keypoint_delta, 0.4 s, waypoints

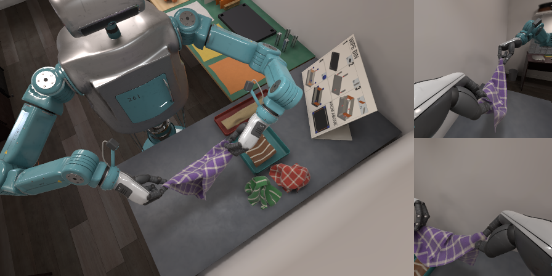R -155 644 168, 60 71 37, 52 0 -85, 0, tips 16 42 123, 17 52 124, 7 45 63. L 40 647 298, -56 82 13, 23 0 97, 0, tips 15 -43 122, 21 -56 125, 5 -54 124. Base. Camera 1781, -4 90 44, 100 5 0

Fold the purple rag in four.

R500501500500498501500498501t502521490i504481491m500500500 L502495502505499515497499483t499516502i501490500m499488501 B500500500
